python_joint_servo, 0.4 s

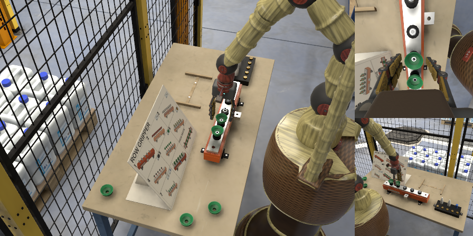R joints -8 -3 43 113 0 25 78, 419 57 969, 1 0 -100, -94 -34 -1, 66. Torso joints 303. Base. Camera -142 1054 2136, 44 -54 -72, -79 -61 -2
arm.servo_j([-0.142, -0.048, 0.754, 1.979, 0.005, 0.445, 1.363])
arm.gripper.move(0.066)
torso.move(0.303)
base.move(0.000, 0.000, 0.000)

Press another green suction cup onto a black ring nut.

arm.servo_j([-0.268, -0.135, 0.709, 2.038, 0.000, 0.519, 1.494])
arm.gripper.move(0.071)
